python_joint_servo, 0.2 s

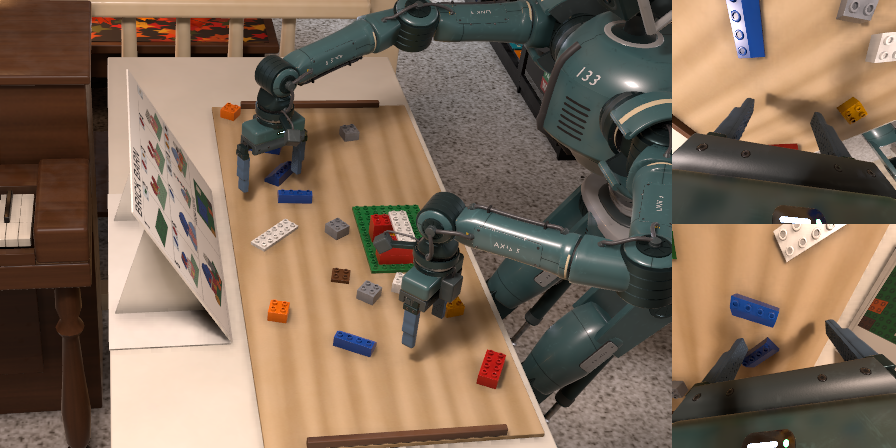R joints 92 1 -110 33 -72 81 -89, 629 -84 54, 0 1 -100, 87 49 0, 110. L joints 88 69 -93 105 89 -86 -8, 430 349 62, -1 0 -100, -69 -72 1, 80. Torso joints 343. Base. Camera 864 1589 1189, -17 -79 -59, -98 15 9
right.servo_j([1.606, 0.021, -1.919, 0.571, -1.252, 1.411, -1.560])
right.gripper.move(0.110)
left.servo_j([1.534, 1.201, -1.617, 1.835, 1.547, -1.507, -0.133])
left.gripper.move(0.080)
torso.move(0.343)
base.move(0.000, 0.000, 0.000)

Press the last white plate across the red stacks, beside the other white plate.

right.servo_j([1.606, 0.022, -1.920, 0.573, -1.253, 1.410, -1.559])
base.move(0.001, -0.015, 0.103)
